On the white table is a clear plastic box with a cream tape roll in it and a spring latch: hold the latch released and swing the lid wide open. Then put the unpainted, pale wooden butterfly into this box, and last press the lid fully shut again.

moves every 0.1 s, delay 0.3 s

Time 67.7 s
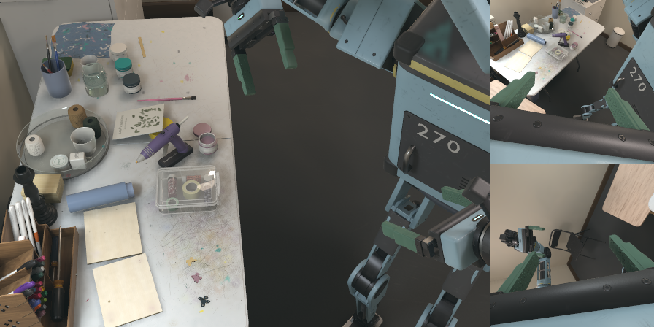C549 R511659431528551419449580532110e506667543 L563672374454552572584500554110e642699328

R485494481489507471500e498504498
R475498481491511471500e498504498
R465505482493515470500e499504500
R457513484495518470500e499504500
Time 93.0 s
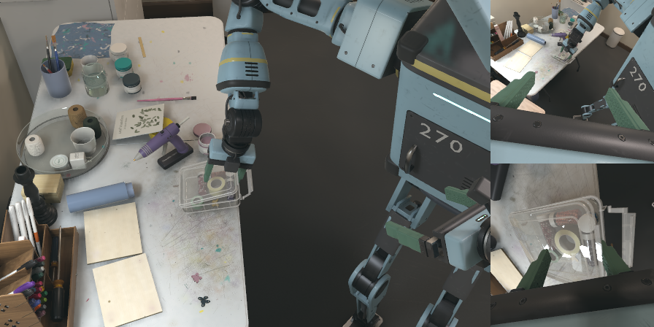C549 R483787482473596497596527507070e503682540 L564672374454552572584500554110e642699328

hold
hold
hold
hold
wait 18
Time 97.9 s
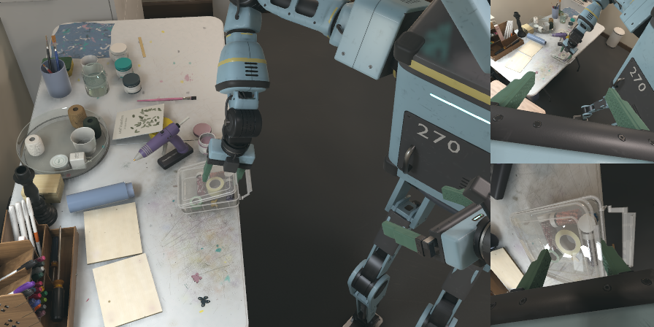C549 R482787482471596497595529507070e503682540 L563672374454552572584500554110e642699328

R504497501500500505500
R502499501500500501490
hold
hold
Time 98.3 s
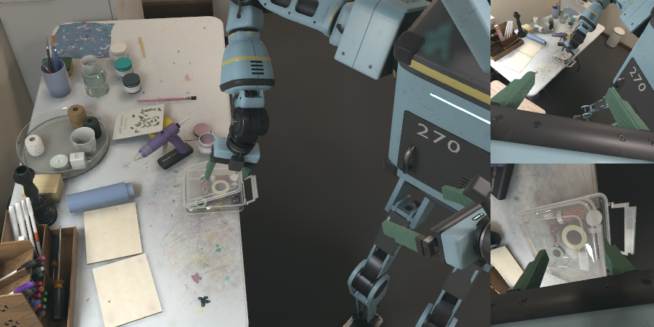C549 R485785482466594497594534507080e503681540 L563672375454552572584500554110e642699328

R500502500
hold
hold
hold
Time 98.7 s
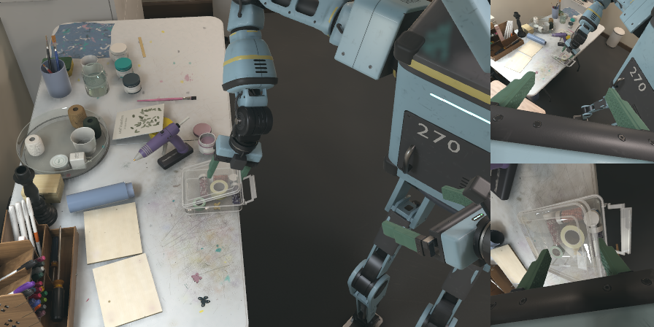C549 R485785482466594497594534507070e503681540 L563672375454552572584500554110e642699328

hold
hold
R500502501
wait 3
R497501500
R494501500
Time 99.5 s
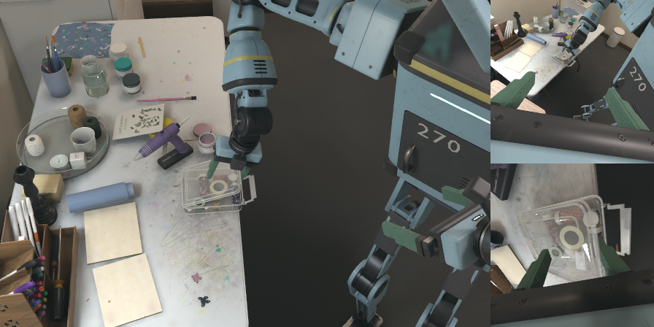C549 R485785482466594497594534507070e503681540 L563672374454552572584500554110e642699328

R489500499
R486500499
R483501499
R481501499
R481500499
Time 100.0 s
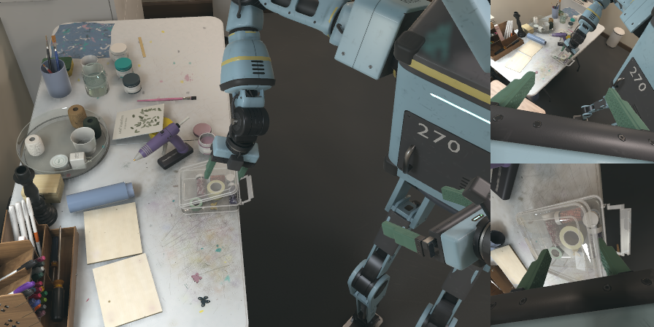C549 R482785482466594497594534507070e503681540 L563672374454552572584500554110e642699328

R483500500
R487500500
R491500499
R495500499
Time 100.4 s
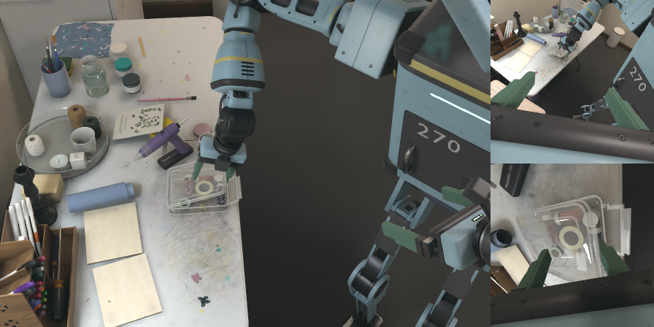C549 R474785482466594497594534507070e502682540 L563672374454552572584500554110e642699328

hold
hold
R502499500500500506500
R505498499500500512500
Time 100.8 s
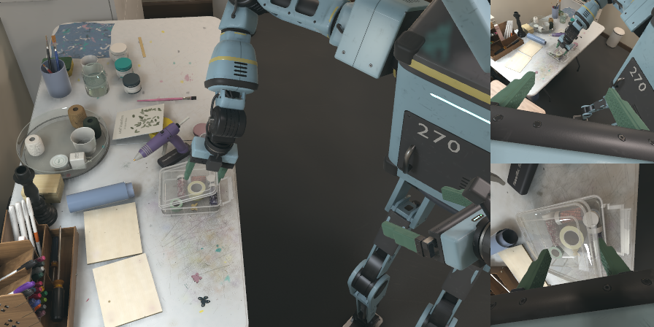C549 R470785481466594497594534507070e502683539 L563672374454552572584500554110e642699328

R507497499499500515500
R507497499499499516500
R507499500499499514500
R506502500498500512500
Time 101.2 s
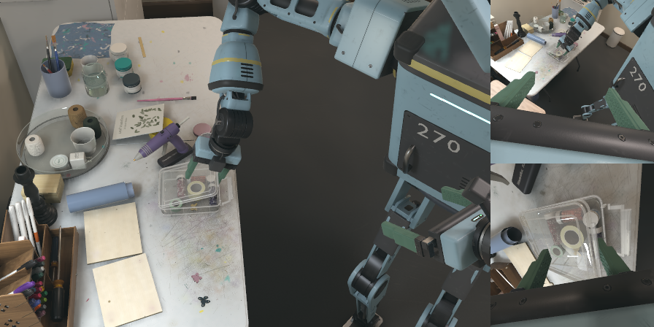C549 R472785481456590497589544507070e502684539 L563672374454552572584500554110e642699328

R505507500499500508500
R504510500500500504500
R502508500
R501504500
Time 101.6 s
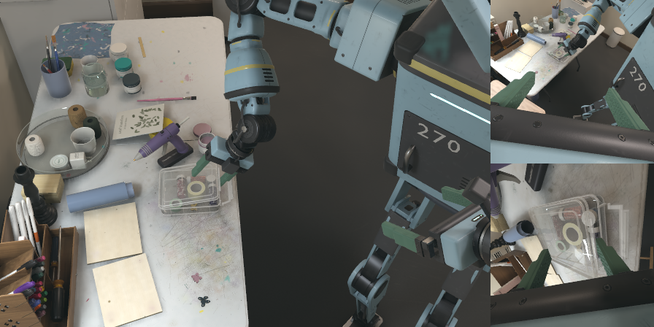C549 R475785481439579495579561506070e502688539 L563672374454552572584500554110e642699328

R500502500
R500502500
R500502500
R500502500
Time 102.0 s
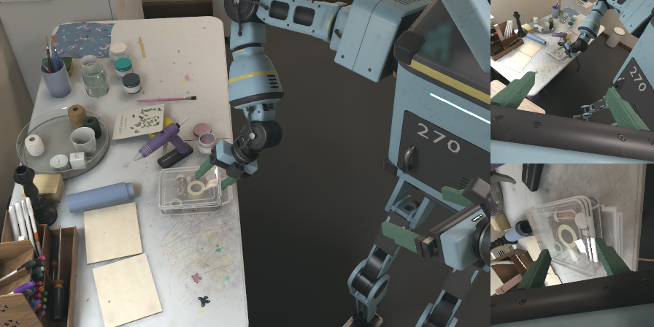C549 R475787481438578496578563507070e502690538 L563672374454552572584500554110e642699328

R500502500
R500502500
hold
R501501500
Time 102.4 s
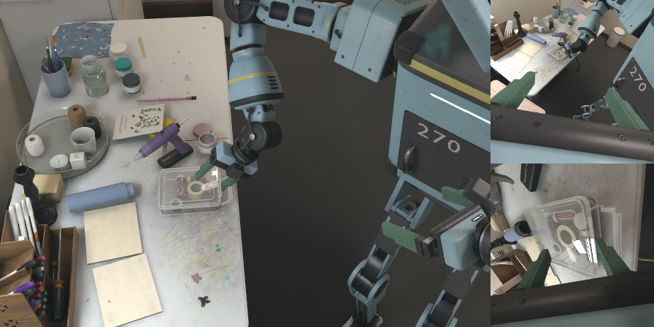C549 R475788481438578496578563507070e502691538 L563672374454552572584500554110e642699328

R504500501500500499500
R507498501500500498500
R511493501500500496500
R515489501500500494500
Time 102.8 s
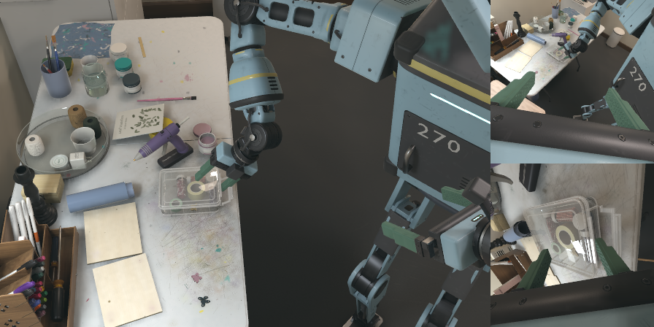C549 R476789481438578496578562507070e502691538 L563672374454552572584500554110e642699328

R519495502501500494500
R521505502501500495500
R514515501
R503520500500500499500
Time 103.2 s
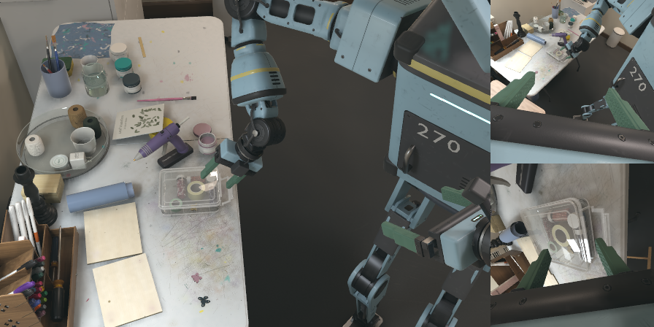C549 R480786482442581495581558507070e502688539 L563672374454552572584500554110e642699328

R493515500500500496500
R486505500501500491500
R485497500502500485500
R487496500502501481500
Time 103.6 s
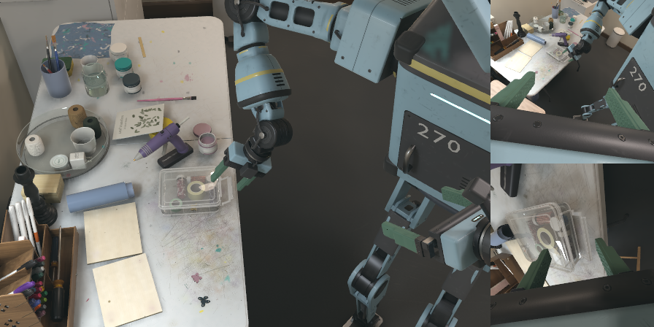C549 R486792482447585496584553507070e502692538 L563672374454552572584500554110e642699328

R490500499502501480500
R495505499501500480500
R499504499500500487500
hold
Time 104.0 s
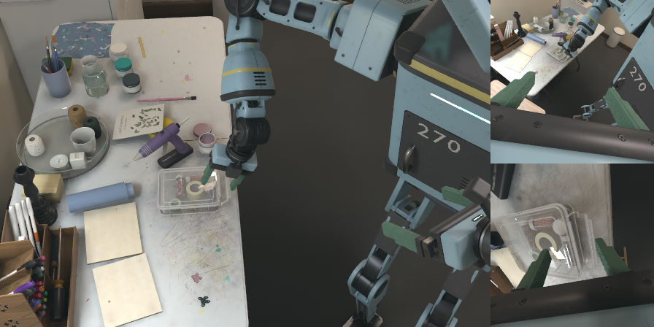C549 R479792482467594499594533508070e502687538 L563672374454552572584500554110e642699328

hold
R498502500501500499477
R495502500
R496503500
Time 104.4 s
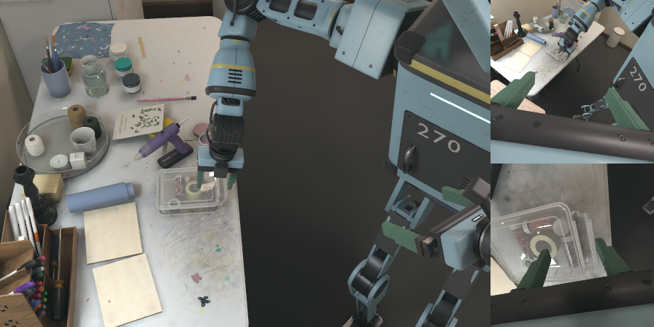C549 R478792482481598499598519508070e502687538 L563672374454552572584500554110e642699328

R499503501
hold
hold
hold
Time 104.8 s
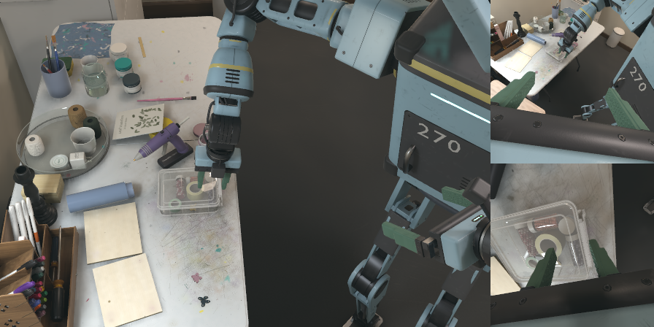C549 R476792481481598499598519508051e501687538 L564672374454552572584500554110e642699328

R503494501500500499510
R506483501500500500500
R508470501500500506500
R510463501499500511500e509475512 Le500500500
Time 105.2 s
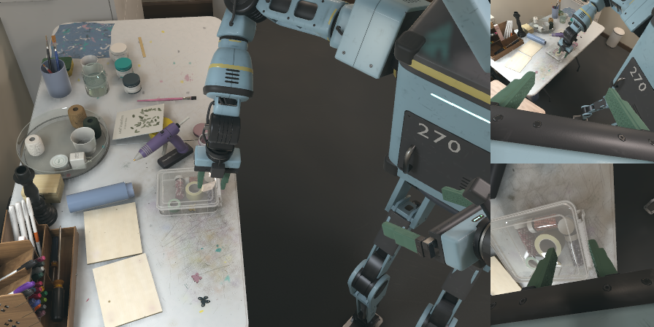C549 R477791481482598499598518508054e502686538 L563672374454552572584500554110e642699328

R510463501499500514500
R508467500499500515500
R507474501499500512500
R504481500499500509500
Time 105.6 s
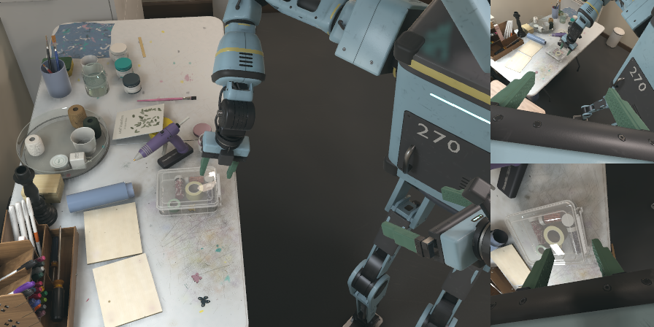C549 R480778482471596498595529508060e504678541 L563672374454552572584500554110e642699328

R502489500
R501497500500500502500
hold
hold
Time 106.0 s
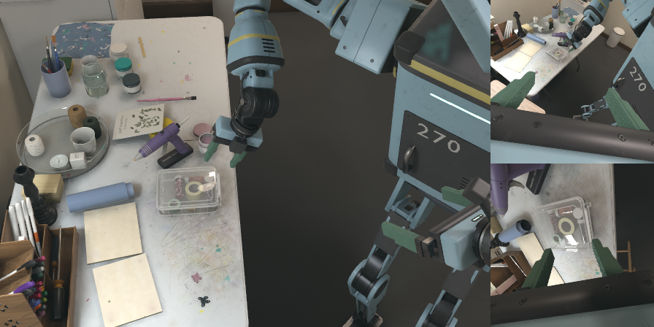C549 R483767482455589497589545507060e507671545 L563672374454552572584500554110e642699328

hold
hold
hold
hold
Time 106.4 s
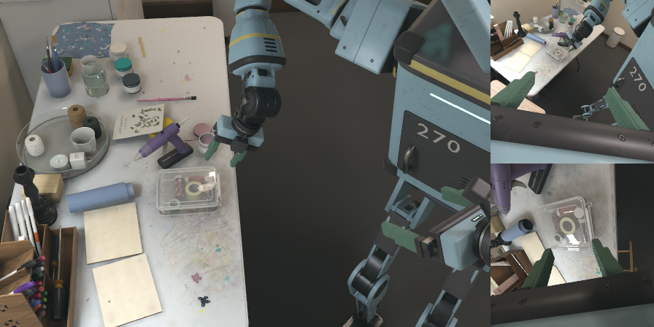C549 R483768482455589497589545507060e507671545 L563672374454552572584500554110e642699328

hold
hold
hold
hold
